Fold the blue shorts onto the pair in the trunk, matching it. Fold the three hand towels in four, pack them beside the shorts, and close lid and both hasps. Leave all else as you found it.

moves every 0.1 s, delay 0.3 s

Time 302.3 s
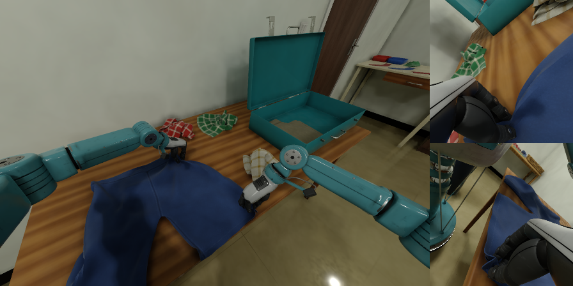C539 R530620313499600500405500470004t515536625i521556626m504555626e600572272 L461621370499600501439500421004t514468625i521450626m504449626e401561296 E509540

Ri498478490 Lt505467486i498521490m501508495
Lt505468486m501509495
hold
hold
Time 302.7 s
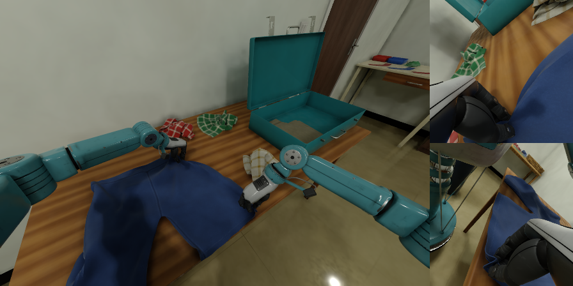C539 R531621313500600500405500470001t515538624i520554626m504554625e600572272 L461621370499600501439500421000t514465625i520450625m504450625e401561296 E509540

hold
hold
R501504500
hold
hold
R502503500
L499504500
hold
hold
R501504500
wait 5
R499495499 L498498501499501500500
R496486498499499500500 L497492502499502500500
R492475496499498500500 L495484503500503499500
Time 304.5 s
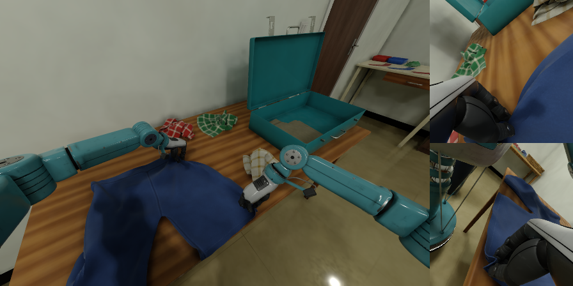C539 R531621313500600500405500470001t515538624i521553626m504554625e600572272 L461621370500600501439500421000t514465625i521451625m505451625e401561296 E509540

R489468494500498500500 L493479502500504499500
R487465494500497500500 L492477502500504500500
R486466493 L492477502500504500500
R485467492499498500500 L491478501500504500500
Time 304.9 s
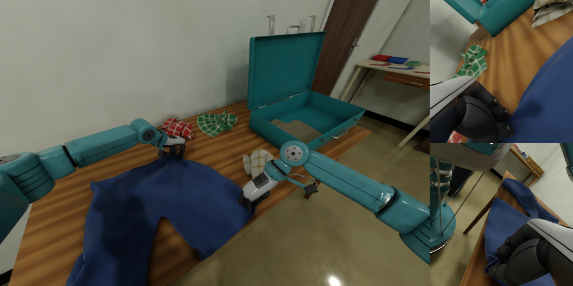C539 R529615312500600499405500469001t515538624i521553626m504554625e600570273 L460617370500600500437500422000t515465625i521451625m505451625e400559296 E509540

R483468491500498500500 L490479501499503500500
R482468491500498500500 L489479501499502500500
R482469490e491483512 L488480500500502500500
R482469490499498500500 L488480499
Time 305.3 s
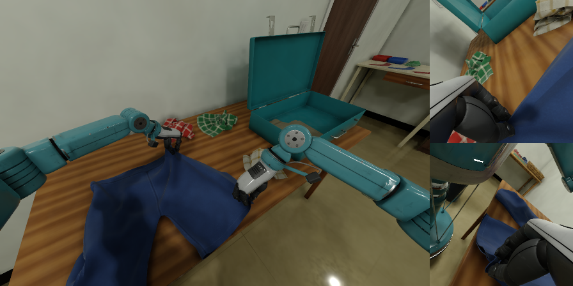C539 R523601309500600499406500466001t515538624i521553626m504554625e598565277 L456608370500600500433500426000t515465625i521451625m505451625e397556295 E509540

R481470489 L487481498500502500500
R480471489500498500500 L486482498500502500500
R479471488 L485482498500502500500
R479472487500499500500 L484483498500502500500
